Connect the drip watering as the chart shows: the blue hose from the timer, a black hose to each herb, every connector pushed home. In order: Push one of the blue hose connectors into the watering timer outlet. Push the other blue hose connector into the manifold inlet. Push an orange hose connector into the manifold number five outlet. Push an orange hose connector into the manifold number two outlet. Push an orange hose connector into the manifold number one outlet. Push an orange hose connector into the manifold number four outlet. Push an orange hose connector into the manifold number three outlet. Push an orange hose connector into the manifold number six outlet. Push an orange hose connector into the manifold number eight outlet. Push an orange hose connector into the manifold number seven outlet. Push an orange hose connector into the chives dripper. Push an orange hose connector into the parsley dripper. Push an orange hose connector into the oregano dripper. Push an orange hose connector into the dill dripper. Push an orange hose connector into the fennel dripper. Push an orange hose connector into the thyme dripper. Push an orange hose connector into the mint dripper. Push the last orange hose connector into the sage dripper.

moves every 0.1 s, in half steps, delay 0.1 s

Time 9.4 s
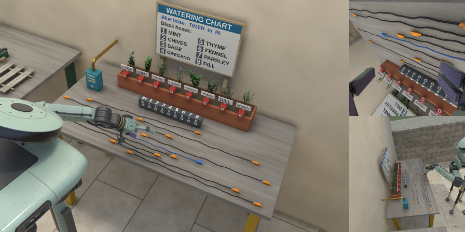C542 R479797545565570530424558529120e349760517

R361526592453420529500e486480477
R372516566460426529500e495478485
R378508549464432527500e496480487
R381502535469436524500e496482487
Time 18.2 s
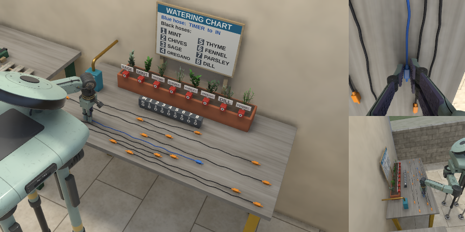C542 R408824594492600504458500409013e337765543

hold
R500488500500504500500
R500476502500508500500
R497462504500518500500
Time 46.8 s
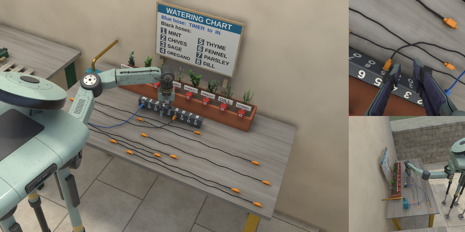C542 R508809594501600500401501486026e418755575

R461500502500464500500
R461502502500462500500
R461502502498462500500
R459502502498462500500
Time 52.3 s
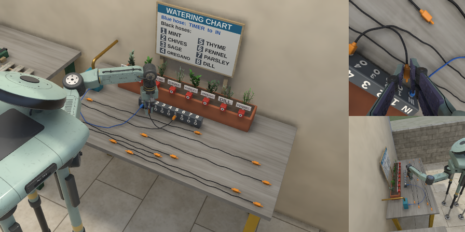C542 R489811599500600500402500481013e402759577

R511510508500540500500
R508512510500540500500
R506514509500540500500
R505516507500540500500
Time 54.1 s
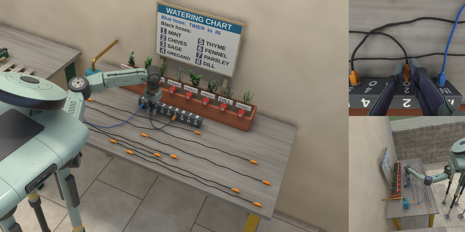C542 R493818604500600500409500542013e406765578

R507498516
R507500516
R509500518
R509500518
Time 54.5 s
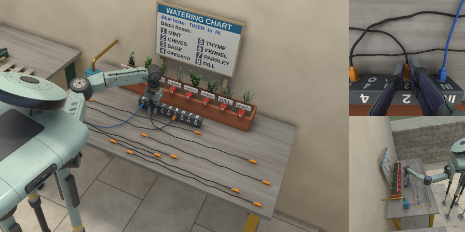C542 R493818606500600500409500542013e408766578

R507502516
hold
R503502505
R500502500
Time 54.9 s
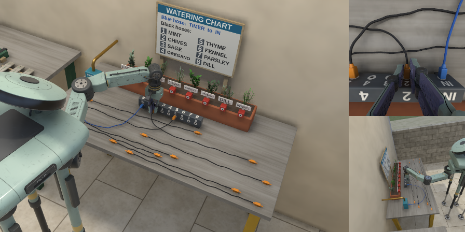C542 R494818608500600499409500542013e409766578

R498502498
hold
hold
R500500500500500500514
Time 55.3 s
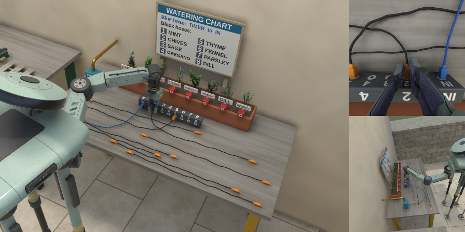C542 R494818608501600501409500542013e408766579

R500500500500500500513
hold
hold
R500498498
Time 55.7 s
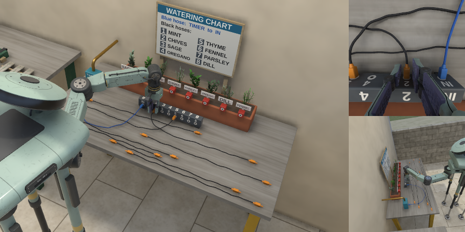C542 R494818608501600501409500542026e408766579

R498484498
R499470494500504502500
R502460482500516502500e505474495
R511458467500528502500
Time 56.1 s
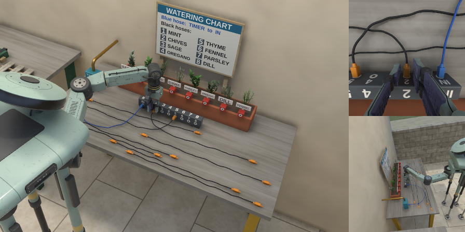C542 R494814606500600500410500544026e409763578

R520472453502536502500
R528490444502538502500
R534498442502540502500
R538500442502540502500e531492496
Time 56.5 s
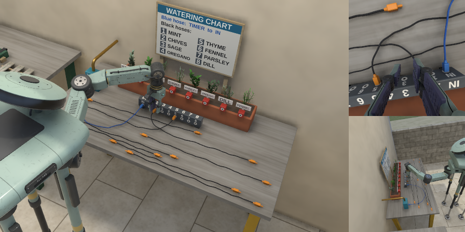C542 R497809598499600501422498563026e411761577

R546500446502540502500
R552500453502538502500
R558502463502540502500
R561502471504540503500
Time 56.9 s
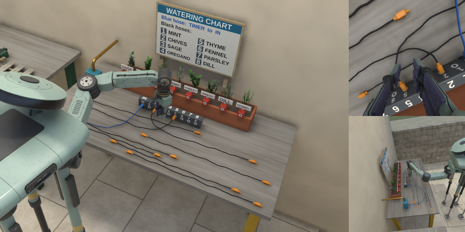C542 R507809587498600503444496582026e419761577

R564502478504538501500
R569502481504538501500e565500482
R570502486502540500500e563500480
R569500489504540501500e562502478
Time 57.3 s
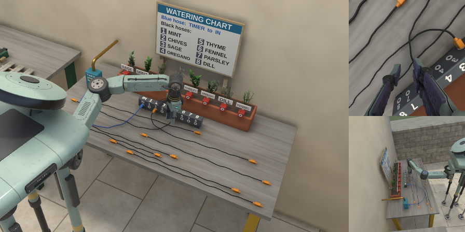C542 R520809581497600506470493595026e433762574

R569502489504540499500e560504477
R569504489504540499500e562502474
R567502491504538499500
R569502489504538499500
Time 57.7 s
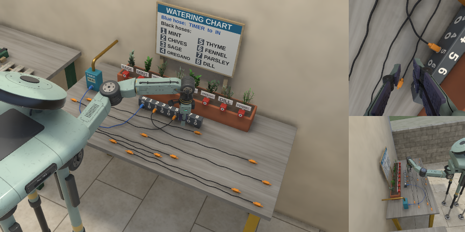C542 R535810579499600509498491600026e446762569

R567508491504538499500
R563514492504536499500
R542518494502528498500
R521520496502518498500
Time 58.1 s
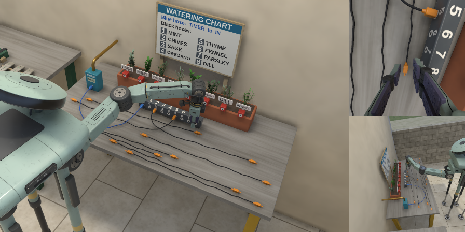C542 R549811577502599511525489596026e459764562

R506512501502510498500
hold
R500500500
hold
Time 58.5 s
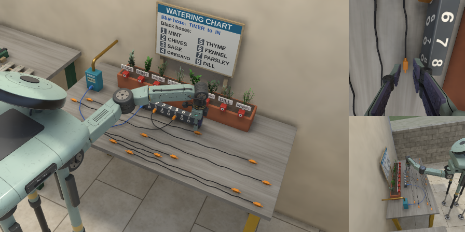C542 R551814577503599512534488593026e460766561

R500502500
R500510502502500498500
R500520500505500497500
R500536500507500495500e485510513
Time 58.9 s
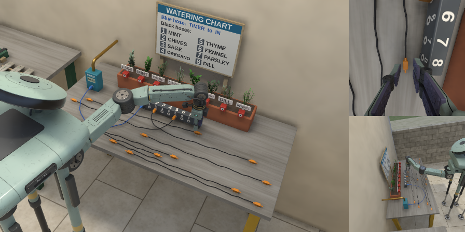C542 R552815577504599512534487593026e460766561

R500544500507502495500e485510513
R500540502
R500526500
hold
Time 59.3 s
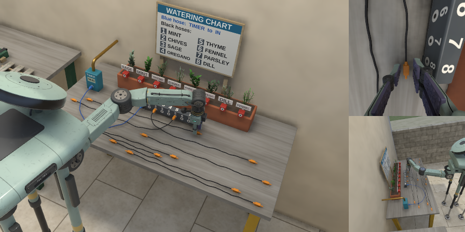C542 R552822577507598517534482592026e457769564

hold
R500500500
R500500500500500500474
hold
hold
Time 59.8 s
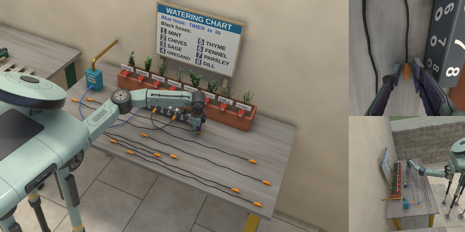C542 R552824577507598517534482592026e457770564

hold
hold
hold
hold
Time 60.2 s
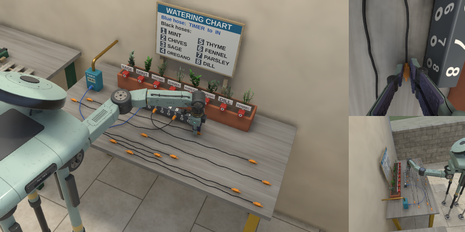C542 R552824577507598517534482592014e457770564

hold
hold
hold
R496484497
R493466495500498500500
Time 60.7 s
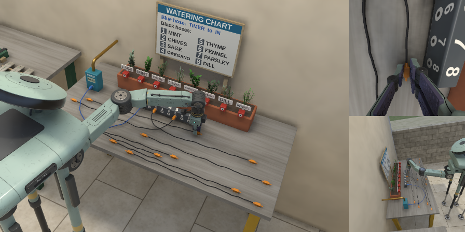C542 R552824577507598517534482592013e457770564

R475444491500494500500
R455438491498490502500
R440450504496478501500e453466519
R435472518495466503500
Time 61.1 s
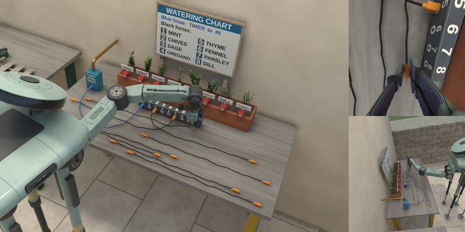C542 R545813575506598516529483594013e453765566

R436490526495462503500
R435498528496460501500
R432500531494460501500
R433500529494460501500e447494520
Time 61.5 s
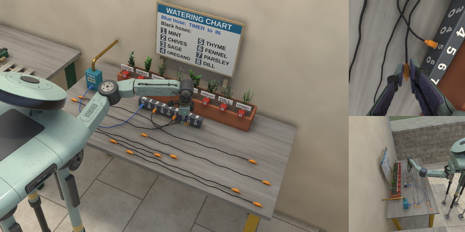C542 R531811580501599514502486599013e443762570

R435500530494460501500e450490516
R435500530496460501500
R435500530494462501500
R435500530496460499500
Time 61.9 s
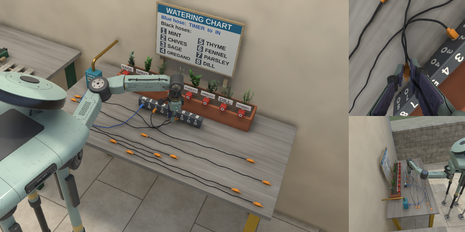C542 R518810586498599510474489596013e431761574

R435500530496460499500e443498511
R435500528496460499500e443496509
R435498530494460499500e442496507
R437500530494462499500e442500505
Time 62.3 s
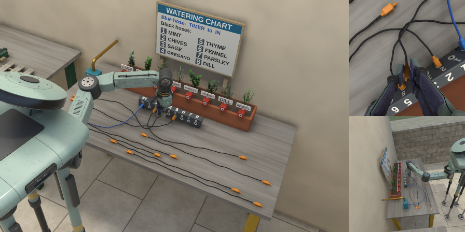C542 R504810593497600506447493584013e419761577

R437500530496462497500e442500503
R435500530496460497500e440504502
R435500530496460497500e443504501
R439506531496460497500e445506499
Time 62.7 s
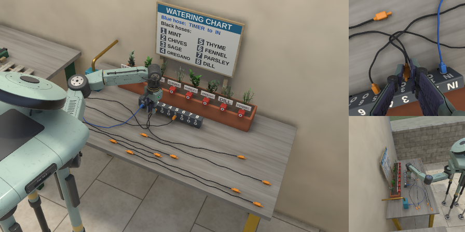C542 R491810599498600503425497566013e406761577

R457522532496464497500e460508498
R475536534496466497500
R492536529498474498500
R502524521500484498500
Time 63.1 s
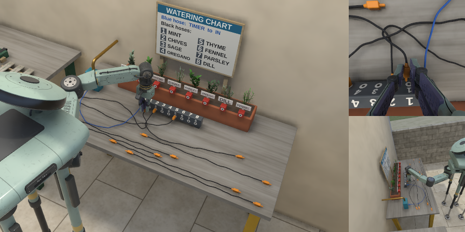C542 R482815606500600499410500544013e398764577

R504512511
hold
hold
hold
R501498504
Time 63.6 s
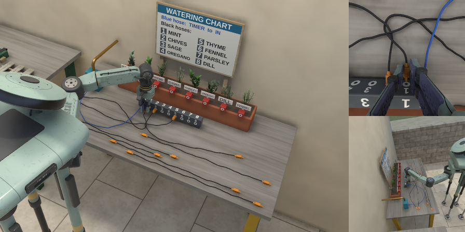C542 R483818608500600500408500540013e398766578

R502498509500502502500
R506500511
R507500514502502500500
R507500516
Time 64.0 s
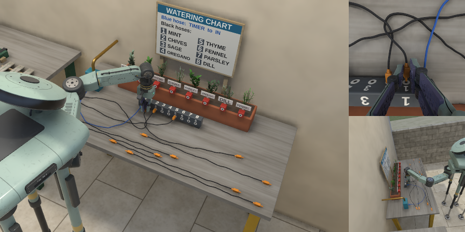C542 R484818609499600499409500541013e400766578

R507500518
R509500518
R509500518
R507500516
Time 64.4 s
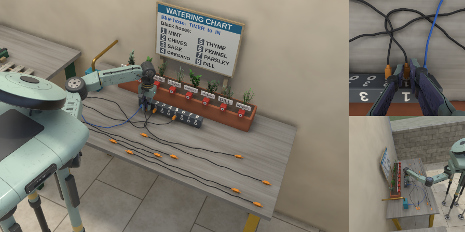C542 R485818612499600499409499541013e402766578

hold
R501500504
R498500498
hold
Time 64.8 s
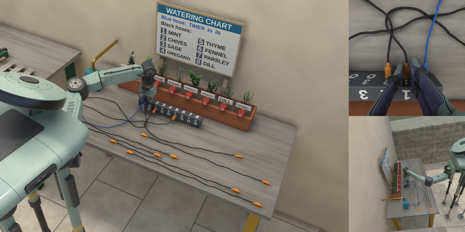C542 R485818612499600499409499541013e403766578

hold
R500498498500500500514
R500498498500500500513
hold
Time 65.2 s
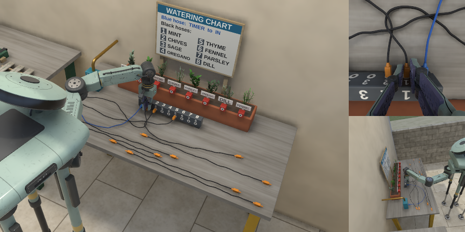C542 R485818612500600500409500541015e402766578

hold
R500502500
hold
R500498500
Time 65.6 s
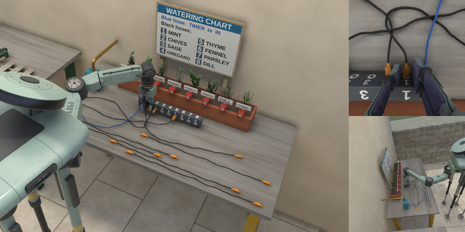C542 R485818612500600500409500541026e402766578

R498486498
R497472495500496500500e499478496
R498464491500486500500
R499466485500474500500
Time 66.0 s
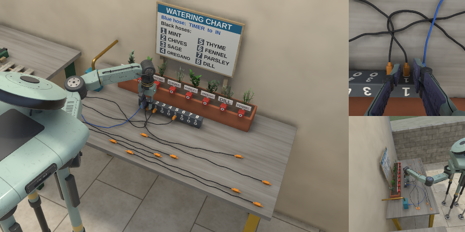C542 R485813611500600501407500537026e401763578

R499476475498466500500
R498484467500462500500
R502492460500462500500
R502496458500462500500e491486496
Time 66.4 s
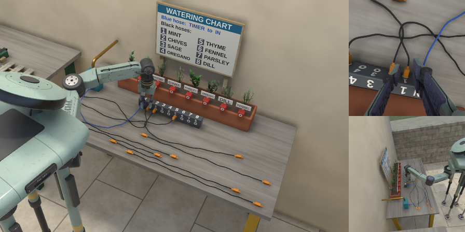C542 R485809606500600501401500515026e400761577

R502500458498462500500e491482494
R502502458498462500500
R502502458498464500500
R502502460500462500500
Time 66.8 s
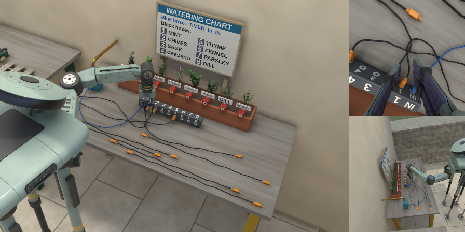C542 R485809597500600500401500488026e398758576

R502500458500462500500
R503500456498462500500
R502500458498462500500
R502502460500462500500e495480493
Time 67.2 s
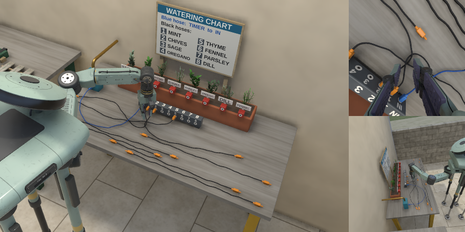C542 R486809588500600500408500461026e396756575

R502502458500462500500
R501502455500462500500e498494498
R503502456498462500500e499512504
R502502458498462500500e501512504
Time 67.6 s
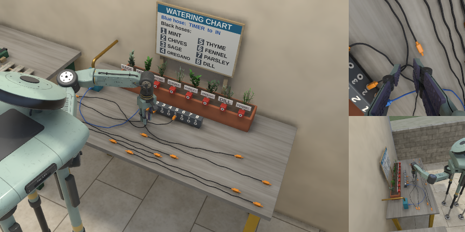C542 R486810579500600500422501437026e396752574

R502502460500462500500e502496498
R502504458500462500500
R502510462500464500500
R502516468498466500500
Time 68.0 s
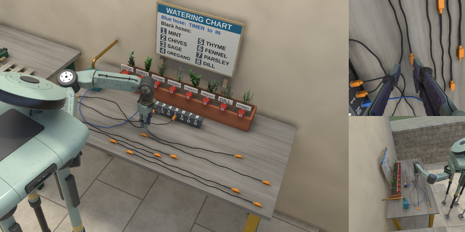C542 R487810570500600501442501418026e396752574

R500516478498474500500
R500514490500484500500
R500508498500492500500
hold
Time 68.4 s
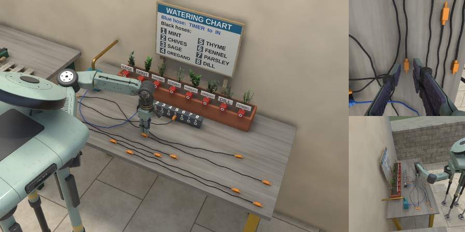C542 R487814566500600501457501410026e396751574

R500500500
hold
R500502502
R500510502
R500522502
R500536502
